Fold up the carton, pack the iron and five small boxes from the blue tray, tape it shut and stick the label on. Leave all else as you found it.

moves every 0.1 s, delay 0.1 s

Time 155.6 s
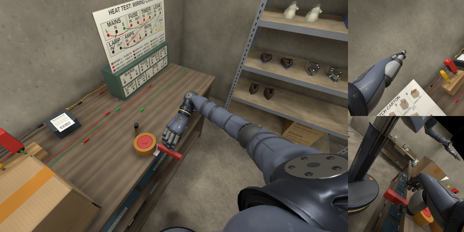C548 R505653343477591466457459419052t515513624i521580625m504580625r487581622l472583609e569607320 L336567253469585543550553432029t555396574i527359600m504346602r482355597l460377585e398542145 E472548

hold
hold
hold
R500477500
R500453500e517483509
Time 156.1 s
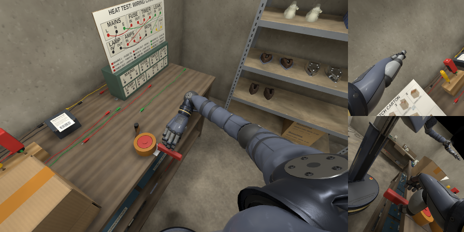C548 R505653343477591466457459419052t515513624i521580625m504580625r487581622l472583609e569607320 L336567253469585543550553432029t555396574i527359600m504346602r482355597l460377585e399542145 E472548

R501445500e518478511
R501446499e515477511
R500447499e512476512
R500451500e508480510
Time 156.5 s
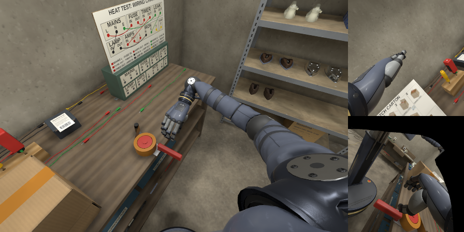C548 R505631343477591466457460419052t515513624i521580625m504580625r487581622l472583609e576598325 L336567253469585543550553432029t555396574i527359600m504346602r482355597l460377585e398542145 E472548

R500470500
hold
hold
hold
